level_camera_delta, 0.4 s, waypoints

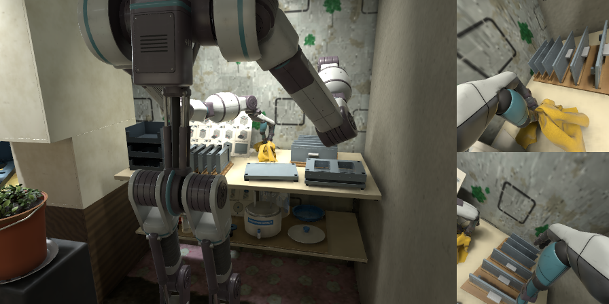R 451 234 1553, 0 100 0, 26 0 96, 119, tips 21 -14 152, 30 130 154, 6 130 155. L 205 413 1694, 2 100 0, -84 2 -55, 0, tips 21 -47 153, 31 -64 155, 6 -62 153. Base. Camera 1253, -1 27 96, 100 3 0

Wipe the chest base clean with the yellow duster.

R500501500t500500500i500500500 L495459432500500500500t505463483i497525488m501508495 B500500500
